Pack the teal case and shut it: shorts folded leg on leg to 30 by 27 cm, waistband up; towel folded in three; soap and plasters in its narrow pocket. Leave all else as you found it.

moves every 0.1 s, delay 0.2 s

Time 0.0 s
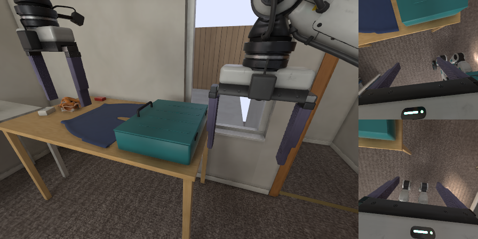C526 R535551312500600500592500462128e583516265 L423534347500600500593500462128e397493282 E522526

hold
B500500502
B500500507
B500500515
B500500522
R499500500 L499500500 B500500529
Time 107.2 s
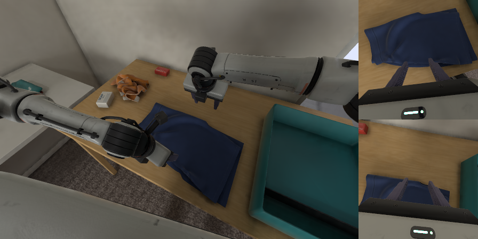C552 R528609356521589540589499455070e574534286 L489625310527590535580500440071e399551305 E514552

R495542509502502500500 L502517500502502498500
R496543506502502499500 L502519500501501499500
R499540503501502500500 L502519500
R500531501 L501515500
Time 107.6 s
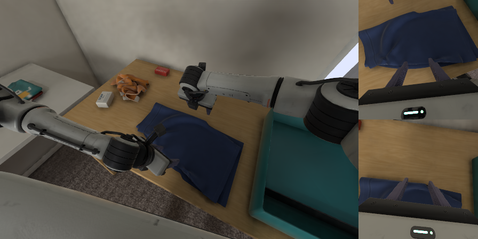C552 R524624361523589540587500452070e564544287 L490632310532587538577500436071e399555303 E514552

R501520500501500500500 L501510500
R500509500 L501505500
R499503499500500500497
R500500500500500500509
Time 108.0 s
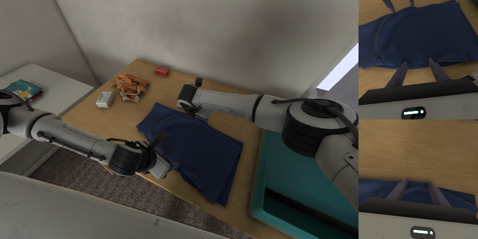C552 R524638362524588541587500450070e559552286 L491639310532587538576500436071e400559302 E514552

hold
hold
hold
hold
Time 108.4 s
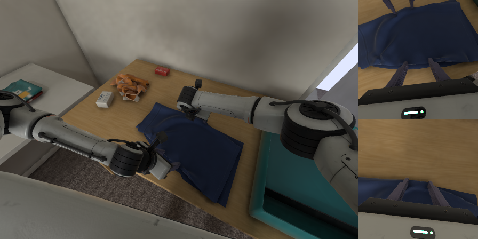C552 R524639362524588541587500450067e559552286 L491639310532587538576500436071e400559302 E514552

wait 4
R500500499
hold
hold
hold
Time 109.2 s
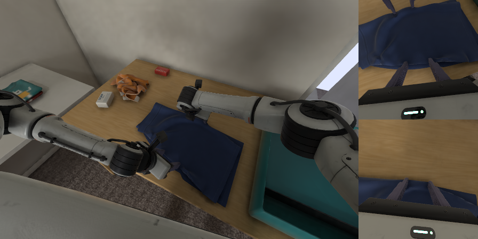C552 R524639362524588541587500450069e559552286 L491639310532587538576500436071e400559302 E514552

R499503499 L500503500
R498505499 L500505500
R498506500 L500506500
R498505500 L500506500500500500497
R499504499
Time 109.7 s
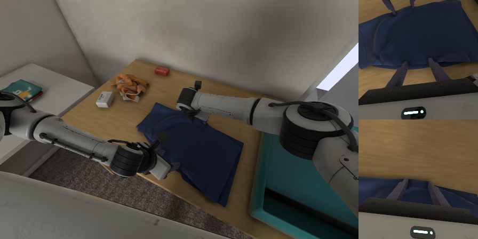C552 R524640362524588541587500450069e558553286 L491641310532587538576500436071e400560302 E514552

hold
hold
hold
hold
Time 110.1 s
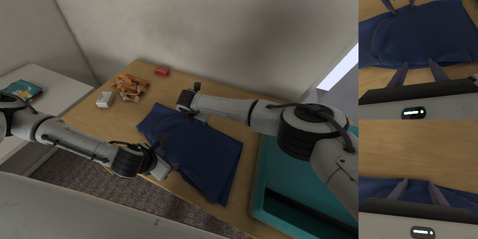C552 R523641362524588541587500450069e557554286 L491642310532587538576500436068e400561302 E514552

hold
R500501500 L500501500
R500502500 L500502500
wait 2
R500502500 L500502500
hold
R500502500
hold
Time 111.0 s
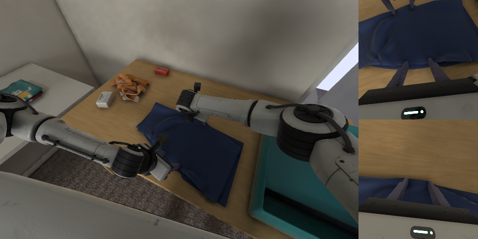C552 R523642362524588541587500450069e557554286 L491642310532587538576500436068e400561302 E514552

hold
R500503500 L500503500
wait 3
R500503500499500500494 L500503500500500500494
R500502500 L500502500
hold
hold
R500502500500500500494 L499502500499500500494
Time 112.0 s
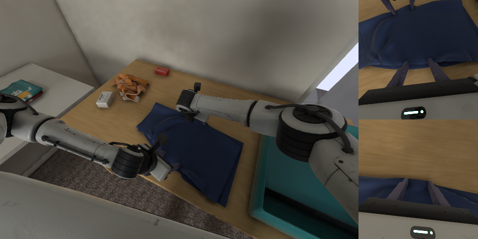C552 R523642362524588541587500450069e557554286 L491642310532586539576500436068e400561302 E514552

hold
R501502500500500500494 L499502500500500501494
hold
L500502500
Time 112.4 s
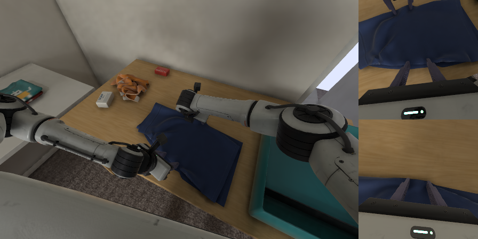C552 R523642362524588541587500450058e557554286 L491642310533586538576500435057e400561301 E514552

R501502500499500500494 L500502500499500500494
hold
R501502500500500499495 L499502500500500500497
hold
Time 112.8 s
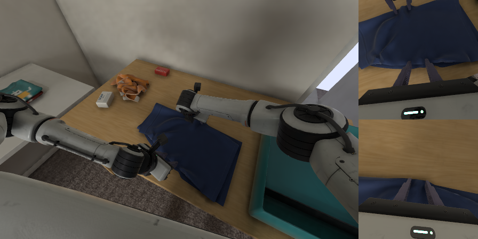C552 R523642362523588541587500450047e557554286 L491642310532587538576500435046e400561302 E514552

hold
R501502500499500500494 L500502500499500500494
hold
R501502500500500500497 L499502500500500500496
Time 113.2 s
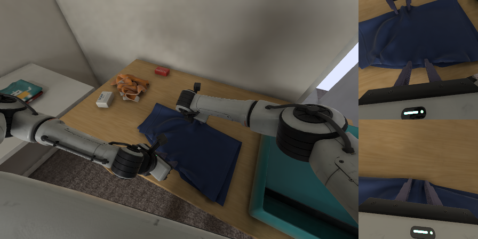C552 R523642362524588541587500450043e557554286 L491642310533586538576500435044e400561301 E514552

hold
hold
R501502500499500500494 L500502500499500501494
hold
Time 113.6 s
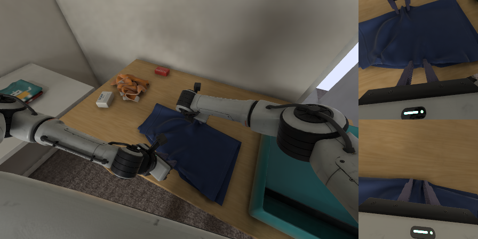C552 R523642362524588541587500450035e557554286 L491642310533586538576500435034e400561301 E514552

R501502500500500500494 L500502500500500500496
hold
hold
R501503500499500500494 L499502500499500500494
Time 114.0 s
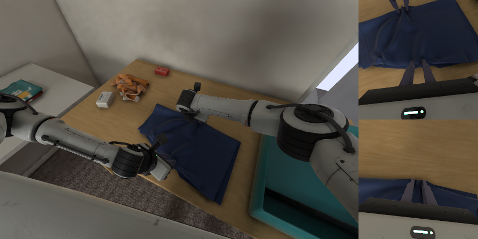C552 R523642362523588541587500450025e558554286 L491642310533586538576500435026e400561302 E514552

hold
R501502500500500500495 L500502500500500500496
hold
R501503501500501499491
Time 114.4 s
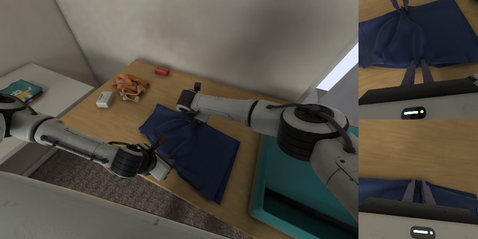C552 R523642362523588541587500451021e558554286 L491642310533586538576500435020e399561301 E514552

R501503501500501499494 L500502500499500501494
R501503500500500500497
L499502500500500500496
L499502500
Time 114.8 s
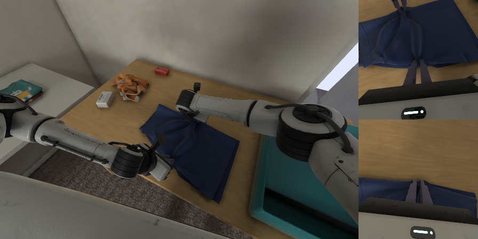C552 R523642362524588541586500450011e557554286 L491642310533586538576500435012e400561302 E514552

hold
hold
L499502500499499501497
R501503500499500500497 Le503498503
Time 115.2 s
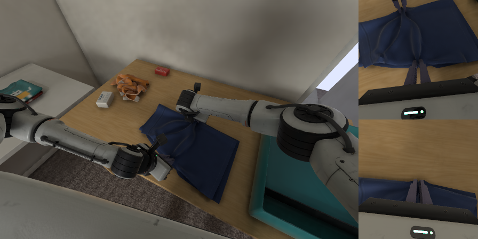C552 R523642362524588541587500450010e557554286 L491642310533586539576500435010e400561301 E514552

hold
hold
L500502500500500500497
R501503500500500500497
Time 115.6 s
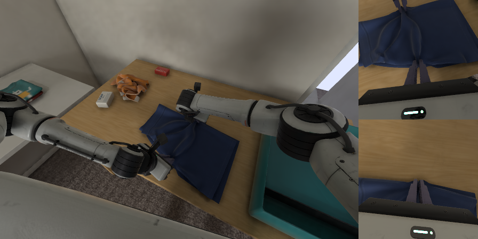C552 R523642362523588541587500450009e557554286 L491642310532586538577500436009e400561302 E514552

hold
hold
hold
R501498500 L500498500499500501500
R501493500 L500493500499499501500
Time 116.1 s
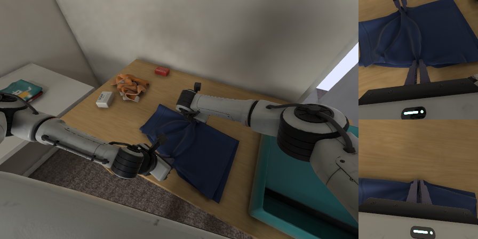C552 R523642362523588541587501450008e558554286 L491642310533586539577500436008e400561302 E514552

R501487501 L500487500
R501483501 L500483501499498500500
R500481500 L500482501499497501500
R500482500 L500482501499497501500
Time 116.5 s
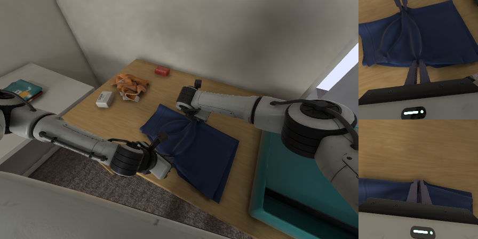C552 R523637361523588541587500450007e559552286 L491638310531587538577500437008e400559302 E514552

R500482500500499499500 L500482501499498501500
R500482500 L500482500499498501500e504489506
R499482500500499500500 L500482501499497501500
R499483499 L500484501499497501500
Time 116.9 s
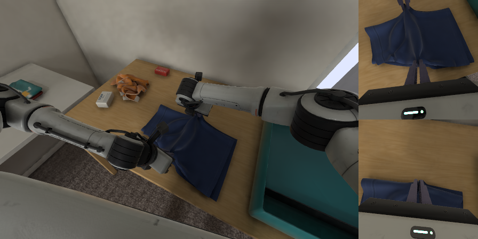C552 R523629361524588541587500451007e561547287 L491630310529588538580500440008e401556304 E514552

R500487500500499500500 L501487500499498501500
R500492500 L500491500
R501496500 L500496500500499500500
hold
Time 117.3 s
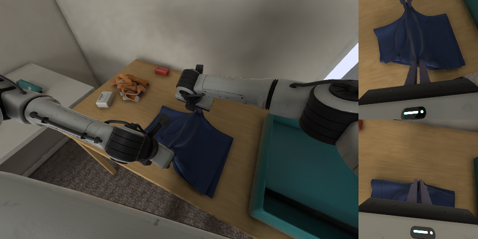C552 R523623361523588542588500452007e563543287 L491623311526589537582500443008e402552306 E514552

hold
R499500500
R499499500 L500499500
R500494500500503500500 L500492501498498501500
R502487501500506500500 L500484501497496502500
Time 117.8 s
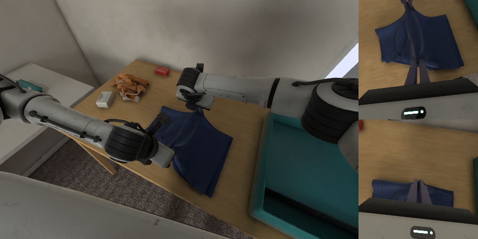C552 R523622361523588541588500452007e564542287 L491623311526589538582500443008e402552306 E514552

R502478502500505500500 L501477502496497503500
R502471503 L502472502495499503500
R502469502 L502469502495500503500e507476507
R503469502 L502469502495500503500
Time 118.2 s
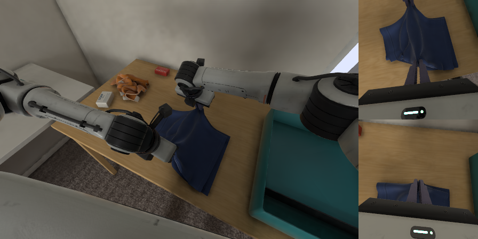C552 R523617361525588540585500447007e563540288 L491617311522591535584500446008e405548308 E514552

R502469502 L502470502496500503500
R502469501 L501470501496500503500
R502470501 L502470501497500502500
R503469501 L502470502497500502500
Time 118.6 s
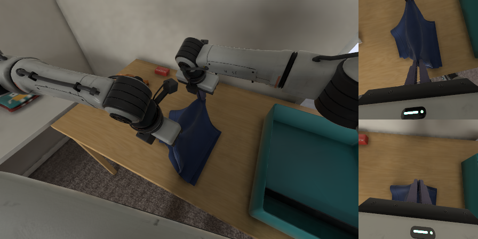C552 R524603362525588540585500447007e564532288 L492603312518594528584500446008e407539311 E514552

R504469500500501499500 L501470502497501502500
R504469500500502500500 L502470501498502502500
R504470499500503500500 L501470501499502501500
R506471499500503500500 L501471502498502501500
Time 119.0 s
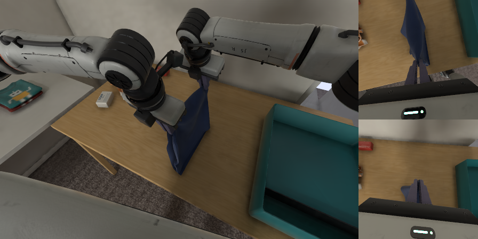C552 R526589363526588540584500446007e565525287 L493589312515596523584500446008e409531312 E514552

R505473498500503500500 L501473501498502501500e502482499
R506474497500503499500 L501475500499503501500e503483499
R507475495500503499500 L501476500499504501500
R509477494500505500500 L501477500499505501500
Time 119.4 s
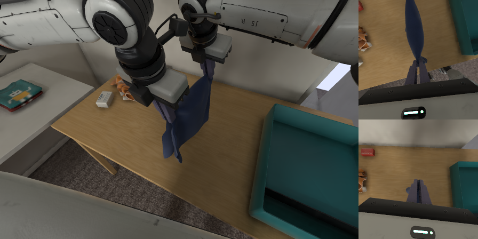C552 R528576362527588539582500443007e566518286 L493577313514597520582500443008e411524312 E514552

R511478493500506500500 L501478501499506501500
R512478491500507500500 L501478501499507501500
R513479489500508500500 L500479501499508501500
R515480487500510500500 L501480501500509501500
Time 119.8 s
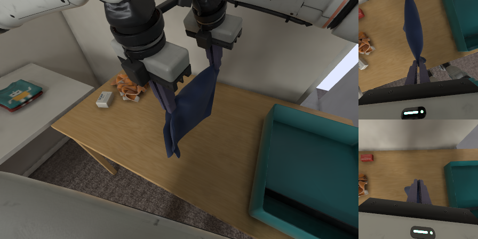C552 R532566359530588537578500437007e567513285 L494566313515597517577500437008e412520312 E514552

R517480486500511500500 L501481501500510501500
R517481485500511500500 L502482501500511500500
R517483483500512499500e507486493 L502483501500512500500
R517485482499512499500e506481490 L502484501500512500500
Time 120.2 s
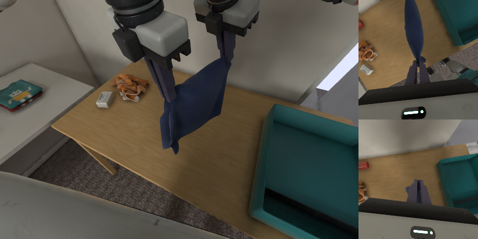C552 R538557354534588532568500427007e570508282 L494557314516598514568500427008e413516312 E514552

R514488485499510500497e505482490 L502489502500509501500
R509492490500507500500e502488494 L501493501500506501500
R505496495 L501496500500503500500
hold
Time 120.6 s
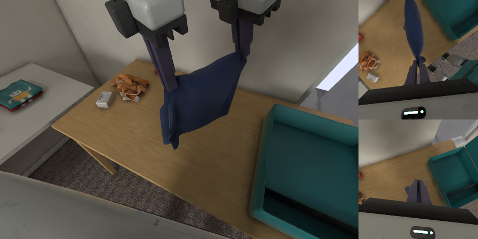C552 R545550347539588526555500416007e573501279 L495551314517598511555500416008e415515312 E514552

L500500500
hold
hold
hold
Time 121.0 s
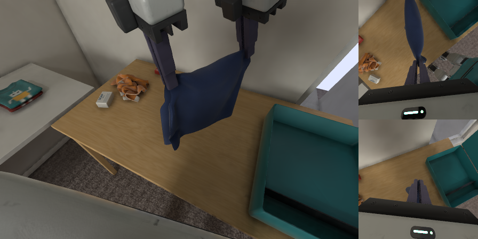C552 R546549345540588525553500415006e574499278 L495550314518598511552500415008e415515312 E514552

R500500500500501500500
hold
hold
hold
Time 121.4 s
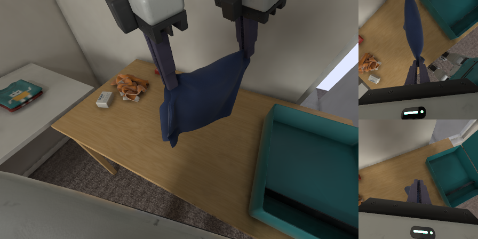C552 R546549345540588525552500415006e574500278 L495550314518598511552500415008e415515312 E514552

hold
hold
hold
hold
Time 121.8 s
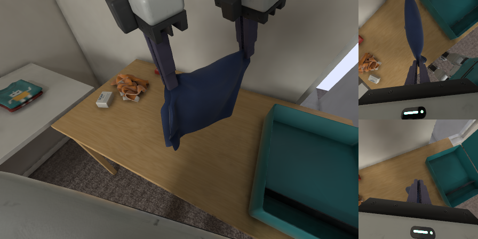C552 R546549345540588525552500415006e574500278 L495550314518598511552500415008e415515312 E514552

hold
hold
hold
hold
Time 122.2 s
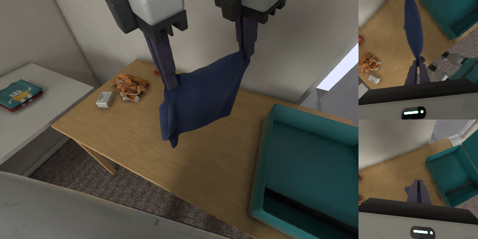C552 R546549345540588525552500415006e574500278 L495550314518598511552500415008e415515312 E514552

hold
hold
hold
hold
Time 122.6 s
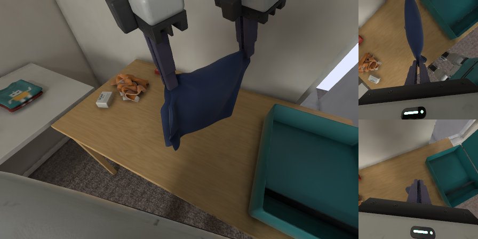C552 R546549345540588525552500415006e574500278 L495550314518598511552500415008e415515312 E514552

hold
hold
hold
hold
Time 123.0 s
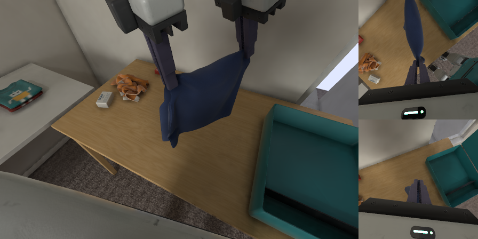C552 R546549345540588525552500415006e574500278 L495550314518598511552500415008e415515312 E514552

hold
hold
hold
hold
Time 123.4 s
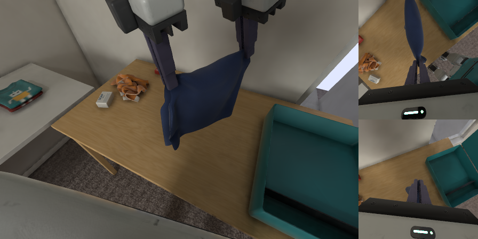C552 R546549345540588525552500415006e574500278 L495550314518598511552500415008e415515312 E514552

hold
hold
hold
hold
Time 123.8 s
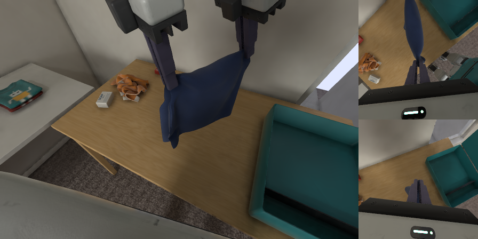C552 R546549345540588525552500415006e574500278 L495550314518598511552500415008e415515312 E514552

hold
hold
hold
hold
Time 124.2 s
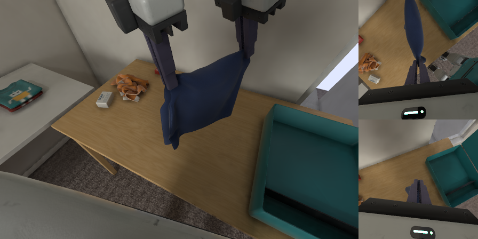C552 R546549345540588525552500415006e574500278 L495550314518598511552500415008e415515312 E514552

hold
hold
hold
hold
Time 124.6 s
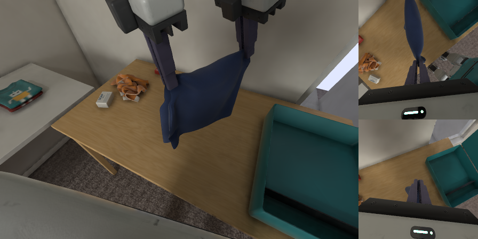C552 R546549345540588525552500415006e574500278 L495550314518598511552500415008e415515312 E514552

hold
B499500497
B499500488
B500500475
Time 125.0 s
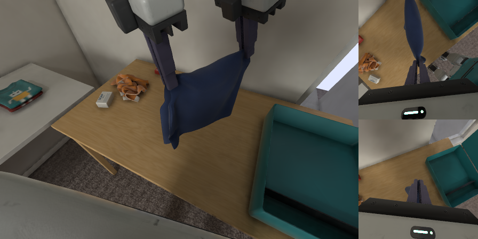C552 R546549345540588525552500415006e574500278 L495550314518598511552500415008e415515312 E514552

R502500499 L501500500500501500500 B500500461
B500500449
B500500440
L501499499 B500500433
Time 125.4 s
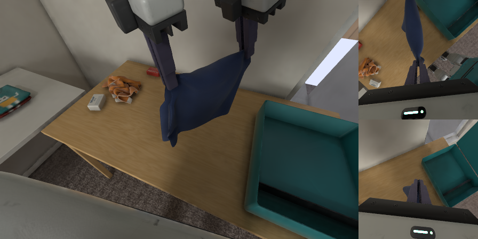C552 R546550345541588525552500415006e574500278 L495550314518598511552500415008e415515312 E514552

B500500429
R501499500 B500500429
B500500432
B500500437
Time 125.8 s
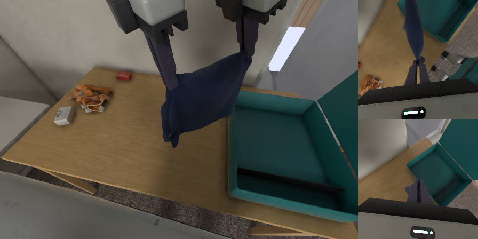C552 R547550345540588525552500415006e574500278 L496550314518598511552500414008e415515312 E514552

B500500444
B500500454
R499500500 B500500466
B500500480
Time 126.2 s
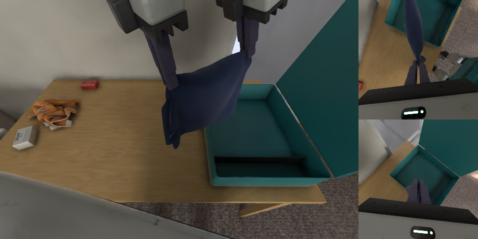C552 R547549345540588525552500415006e574500278 L496550314518598511552500414008e415515312 E514552

R498500500
R498499500 L498499500
hold
hold
